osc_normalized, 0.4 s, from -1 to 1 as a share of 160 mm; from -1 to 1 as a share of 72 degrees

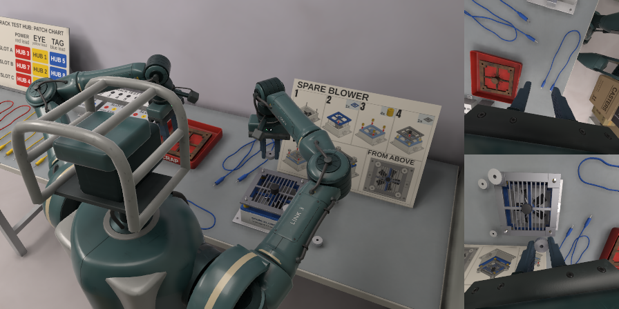R 512 31 170, 0 0 -100, -46 89 0, 25. L 379 280 223, 1 0 -100, -98 -22 0, 42. Base. Camera -224 -486 968, 56 50 -66, 62 -78 -7

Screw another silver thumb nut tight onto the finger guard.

[-0.026, 0.136, -0.081, 0.002, 0.001, 0.126, 0.71, 0.000, 0.000, 0.000, 0.000, 0.000, 0.000, 0.24, 0.000, 0.000, 0.000]
